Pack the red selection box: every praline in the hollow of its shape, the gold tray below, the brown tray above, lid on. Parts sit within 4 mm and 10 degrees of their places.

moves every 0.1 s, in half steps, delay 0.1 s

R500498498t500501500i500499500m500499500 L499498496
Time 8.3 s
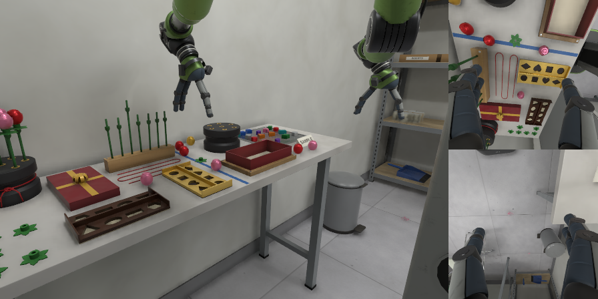C518 R637549500500600500430500571126t500425646i512574647m488574647e598486430 L473538461500600500570500429126t500575645i512426647m488426647e487457395

R493498505504502499500t500509500i500491500m500491500 L493504493504498501500
R478498519510502499500t500512500i500488500m500488500 L480516487508494503500
R459498540518506498500t500511500i500489500m500489500 L460532471515486506500
R438496559526510496500t500510499i500490499m500490499 L439544456521480509500
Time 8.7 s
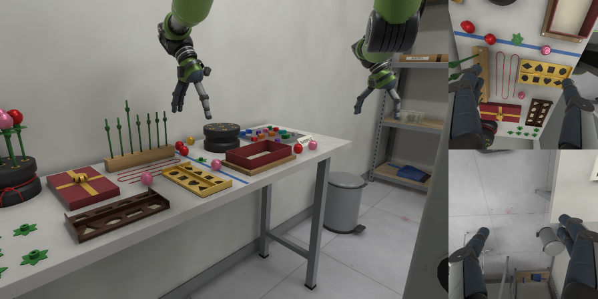C518 R635549502501600503430498572112t500435646i512564647m488564647e597486431 L471539460499600503572503431126t500575645i512426647m488426647e487459393

R417492572534514497500t500511500i500489500m500489500 L428548435524476511500
R404490576538516499500t500511500i500489500m500489500 L426546415524474511500
R395488573538516501500t500512500i500488500m500488500 L431536399520472511500
R391488570537518503500t500511500i500489500m500489500 L440528385518472510500
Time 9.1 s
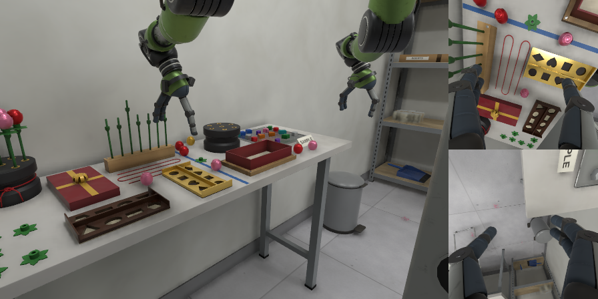C518 R619548517504597525437484576083t500449646i512549647m488549647e593486431 L457548447491598516582517445126t500575645i512426647m488426647e487475372

R386486564537518507500t500511500i500489500m500489500 L449516380514472510500
R383484559536520509500t500511500i500488500m500488500 L456508375514472510500
R378482549534522513500t500512500i500488500m500488500 L462500374512472511500
R374482540532522516500t500512500i500488500m500488500 L466494371511470509500
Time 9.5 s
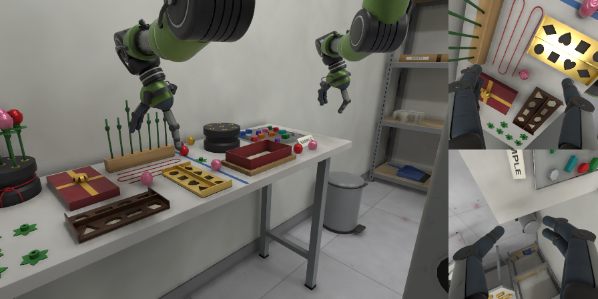C518 R602546528505591542445468577060t500461646i512538647m488538647e590486432 L449550429483596522588524459126t500575645i512426647m488426647e491483357

R371480530529524516500t500512500i500488500m500488500 L470486371511470509500
R370482522527524518500t500513500i500487500m500487500 L476480370509470509500
R368482512525526521500t500513500i500487500m500487500 L480476370509468509500
R367484504523526523500t500502499i500498499m500498499 L482472371507466509500
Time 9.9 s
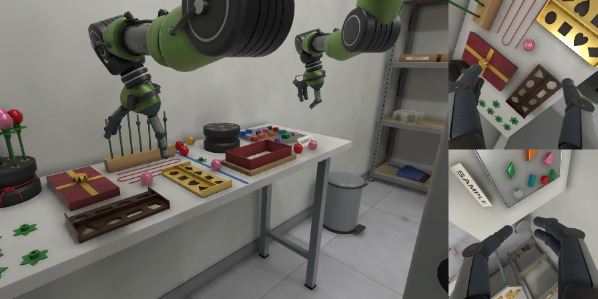C518 R577542535504582558463448577026t500478646i512521647m488521647e584486431 L442547405474593525593532479126t500575645i512426647m488426647e503489335

R368484492519526524500t500509497i500492498m500492498 L484468373507464509500
R367484484516526526500t500505500i500495500m500495500 L485466375505462509500
R369488474512528527500t500509498i500493499m500493499 L485466375505460507500
R370490464508528527500t500515494i500488496m500488496 L483468375503458506500
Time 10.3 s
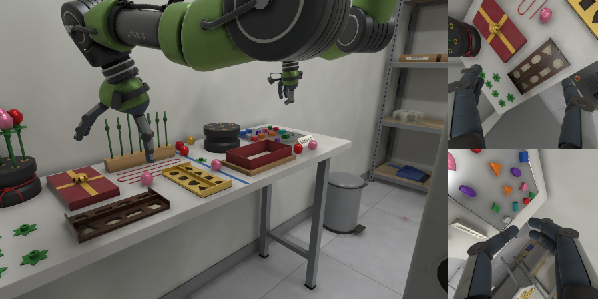C518 R556540534503576565481437575015t500484645i512516646m488516646e581486430 L439543386465591522593536498126t500575645i512426647m488426647e513489326

R375492455504528528500t500499500i500501500m500501500 L479474380503458506500
R377494446502528528500t500503499i500497499m500497499 L477480390503460504500
R382498438498528529500t500492504i500505502m500505502 L478486412501466504500
R385502429494528527500 L481492438500476502500
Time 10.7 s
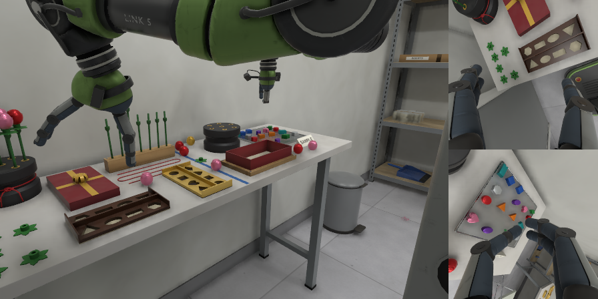C518 R534539527503574567504433574005t500490643i512511645m488511645e577486428 L435538366458590515590538522126t500575645i512426647m488426647e522489323

R390504420491526525500i500503502m500503502 L489498463498486500500
R393506416489526524500
R400508409485526522500
R406508404483526521500 L502498498
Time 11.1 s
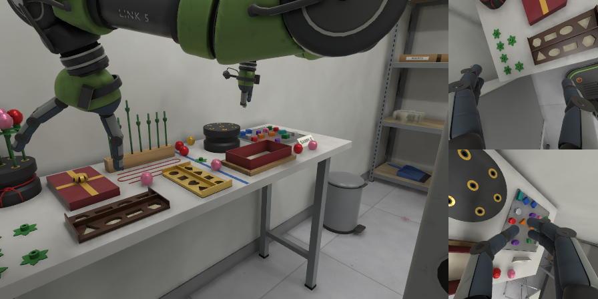C518 R514540514503578563526439575013t500485645i512515647m488515647e573486426 L433538359457590511588538529126t500575645i512426647m488426647e524488323

R413510399481524521500
R417512396480524519500
R424514391478522517500
R428516389476522513500
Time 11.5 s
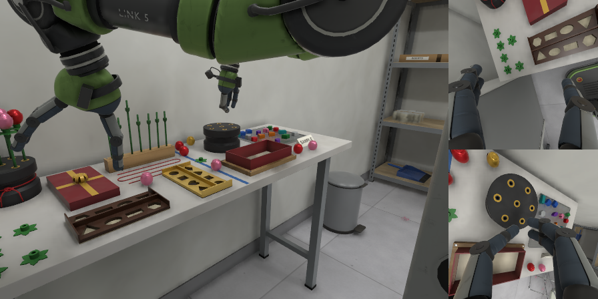C518 R497542494502585552546453575013t500485645i512515647m488515647e569486422 L433538359457590511588539529126t500575645i512426647m488426647e524488323

R433516384473522512500
R439518383473520510500
R445518380473520510500
R451522380471520508500
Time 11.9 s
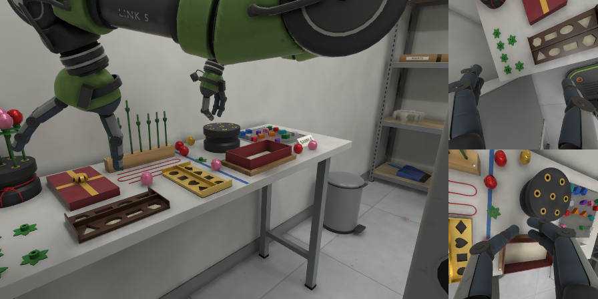C518 R485546474502592538558468575013t500485645i512515647m488515647e567486419 L433538359457590511588539529126t500575645i512426647m488426647e524488323

R457524377471520506500
R461526376470518504500
R466530375470518502500
R471538377470518500500
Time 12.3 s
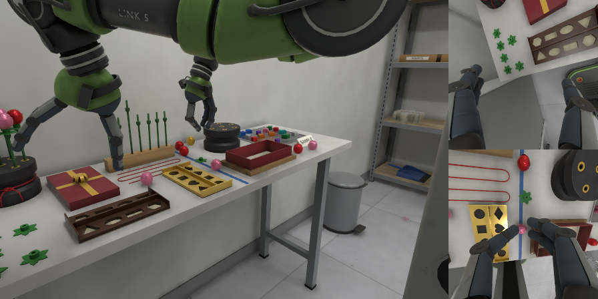C518 R478550455503597524566480572013t500485645i512515647m488515647e566486417 L433538359457590511588539529126t500575645i512426647m488426647e524488323

R480548388473516498500
R488558403477514497500
R499560432484510498500
R504550459490508499500
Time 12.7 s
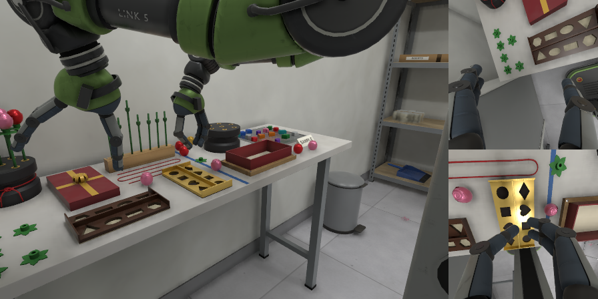C518 R474559436506599508573490568013t500485645i512515647m488515647e564485415 L433538359457590511588539529126t500575645i512426647m488426647e524488323

R508534483
hold
hold
hold
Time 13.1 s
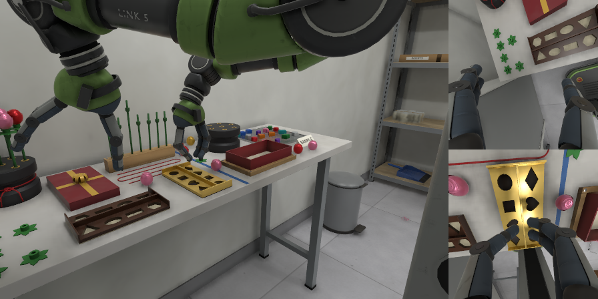C518 R475565433506600505574492566013t500485645i512515647m488515647e563485414 L433538359457590511588539529126t500575645i512426647m488426647e524488323

hold
hold
hold
hold
L504498499
R504498499
hold
hold
R502498500
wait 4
R502514500
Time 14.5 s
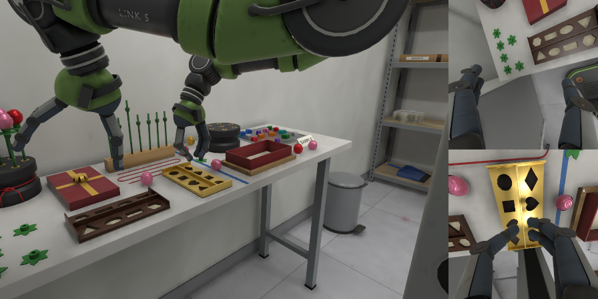C518 R475564433506600505574492566013t500485645i512515647m488515647e564486414 L433538359457590511588539529126t500575645i512426647m488426647e524488323

R502528500
R502542502
R502548502
R502548502
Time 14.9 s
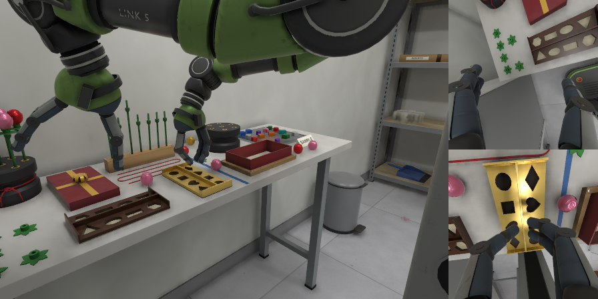C518 R475568433506600505574492566013t500485645i512515647m488515647e562485414 L433538359457590511588539529126t500575645i512426647m488426647e524488323

R504546501
R504536501
R502526500
R502514500500500502500
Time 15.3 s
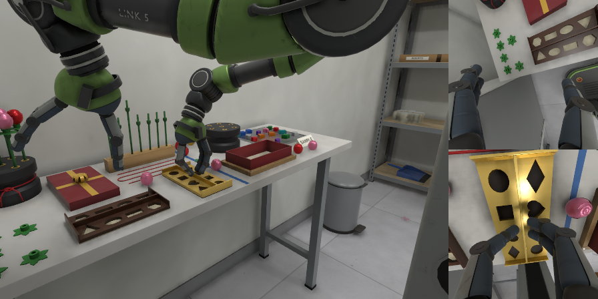C518 R475577433506600505574492566013t500485645i512515647m488515647e559484416 L433538359457590511588539529126t500575645i512426647m488426647e524488323

hold
hold
hold
Ri500499500m500499500 L502498500
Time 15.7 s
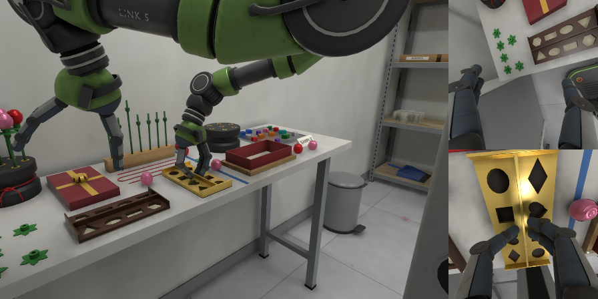C518 R475578433505600505574492566012t500485645i512515647m488515647e559484416 L433538359457590511588539529126t500575645i512426647m488426647e524488323

Rt500504501i500494500m500494500
hold
Rt500504501i500494500m500494500
Rt500503500i500494500m500494500
Rt500504498i500496498m500496498
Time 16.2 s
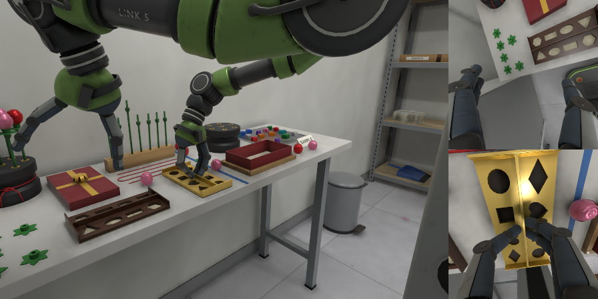C518 R475578433505600505574493566004t500489646i512510647m488510647e559484416 L433538359457590511588538529126t500575645i512426647m488426647e524488323

Rt500506497i500494497m500494497
R504492497t500509497i500493497m500493497
R502476498t500509497i500492497m500492497
R504452501500502500500t500509496
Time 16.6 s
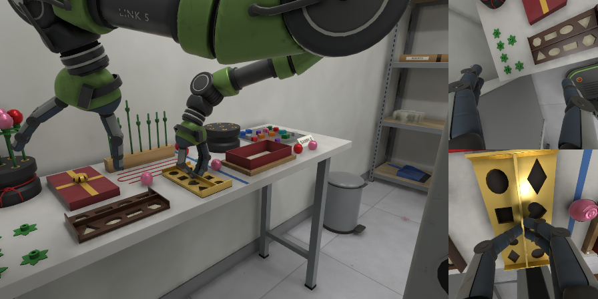C518 R475578433506600505574492566000t500491645i512508647m488508647e559484416 L433538359457590511588539529126t500575645i512426647m488426647e524488323

R509430505500504500500t500510495i500491496m500491496
R525418517500514500500m500490496
R547416534500530500500t500511495i500490496
R570432551500546502500
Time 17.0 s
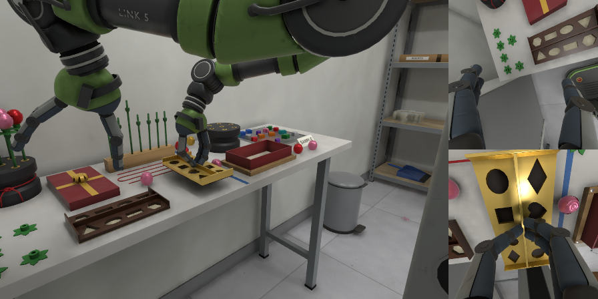C518 R476568434506600505576492564000t500492645i512508647m488508647e564486414 L433538359457590511588538529126t500575645i512426647m488426647e524488323

R588460566500560502500t500513494i500489495m500489495
R599484573498566500500
R604496578498570500500t500514493i500487494m500487494
R604498578500570500500
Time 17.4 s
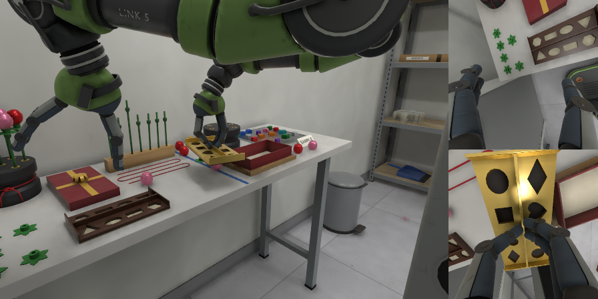C518 R490560444506600503592494538000t500492645i512508647m488508647e579489410 L433538359457590511588538529126t500575645i512426647m488426647e524488323

R604500578502570500500
R604500576502570498500
R604500576502570498500
R597504573499566496500
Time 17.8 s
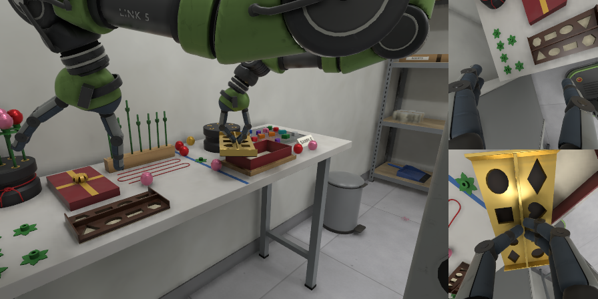C518 R508559457506600499600494497000t500492645i512508647m488508647e589489405 L433538359457590511588539529126t500575645i512426647m488426647e524488323

R588510566501560496500
R568516551502546498500
R545522532502530498500
R522520515
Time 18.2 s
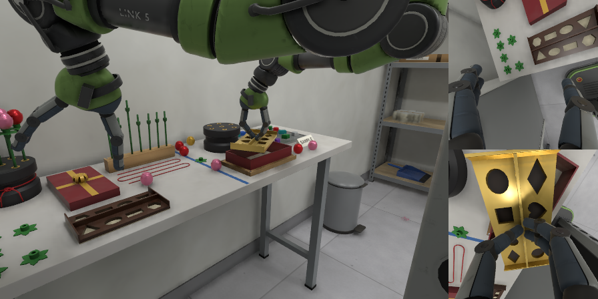C518 R523561469507600496592492461000t500492645i512508647m488508647e593489401 L433538359457590511588539529126t500575645i512426647m488426647e524488323

R509512507502506498500
hold
hold
hold
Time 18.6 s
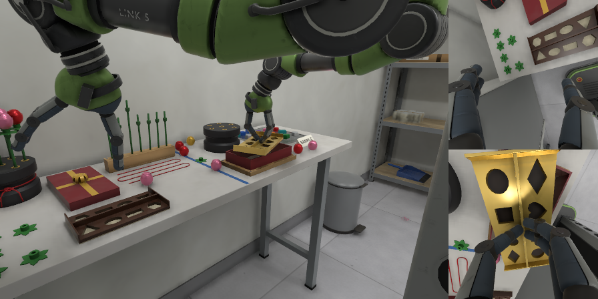C518 R526563471507600496589492455000t500492645i512508647m488508647e593489401 L433538359457590511588539529126t500575645i512426647m488426647e524488323

hold
hold
R502508500
R502516502498500498500
R502518502
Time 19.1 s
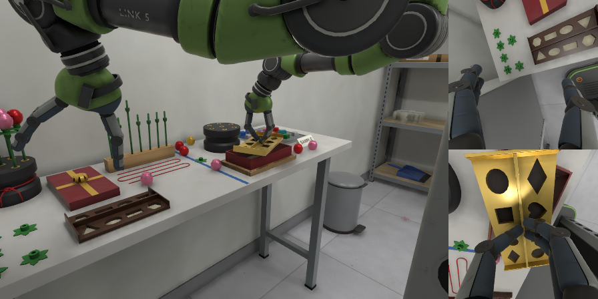C518 R526564471508600496589492455000t500492645i512508647m488508647e593489401 L433538359457590511588539529126t500575645i512426647m488426647e524488323

R500514502
R500508502
hold
hold
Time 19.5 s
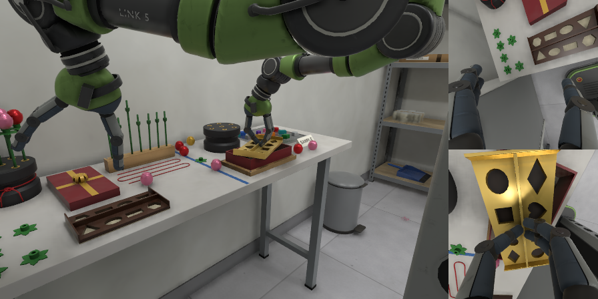C518 R526567471508600495589491455000t500492644i512508647m488508647e592489402 L433538359457590511588539529126t500575645i512426647m488426647e524488323

R502500498
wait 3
Rt500507497i500493497m500493497
Rt500499500i500499500m500499500
Rt500498500i500502500m500502500
Rt500497500i500503500m500503500
Rt500497500i500504500m500504500
Rt500496500i500504500m500504500
Rt500496500
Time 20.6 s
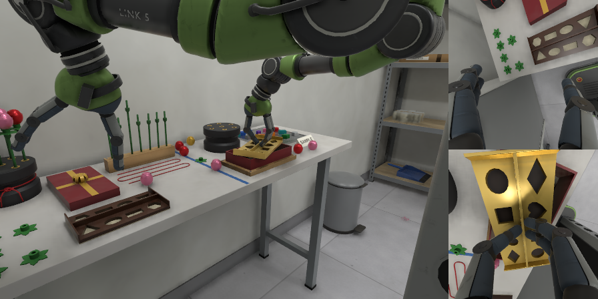C518 R526567471508600495589491455004t500489644i512510647m488510647e592489402 L433538359457590511588539529126t500575645i512426647m488426647e524488323

Rt500496501
Rt500496501
hold
R502492500
R502476500t500497501
R502452500500498502500t500499501i500501500m500501500
